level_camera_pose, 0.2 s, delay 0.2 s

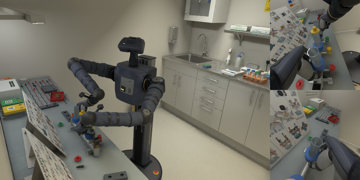R -339 686 1193, -31 91 -27, -67 0 74, 33, tips 15 14 124, 15 80 125, 6 45 63, -10 42 56, -22 42 50. L -233 685 1019, 23 91 34, 83 0 -56, 33, tips 14 -14 124, 14 -80 125, 6 -45 63, -10 -43 56, -22 -41 51. Base. Camera 793, 1 38 93, 100 -4 0
R415671548469591473433500574033t500500500i500500500m500500500r500500500l500500500 L442671505523591534583500444033t500500500i500500500m500500500r500500500l500500500 B500500500

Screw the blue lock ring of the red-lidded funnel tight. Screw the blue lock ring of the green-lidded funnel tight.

R415671549484591462408500539041t500495500i500506500r501500500l500499501 L443672505507591540599499485041t501505500i500494500r500501500
